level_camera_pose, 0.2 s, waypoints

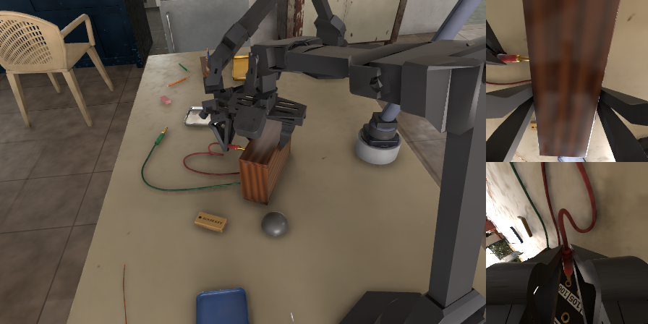R -67 501 602, 9 72 -69, 28 64 71, 8. L 28 443 535, 0 100 2, 92 1 -38, 58. Camera 545, -4 68 73, 100 5 0
R483625400509572431528564571008 L507611384500600502592501462058

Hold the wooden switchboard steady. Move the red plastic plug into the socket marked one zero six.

R483626399509572431528564571000 L507611384500600502592501462048
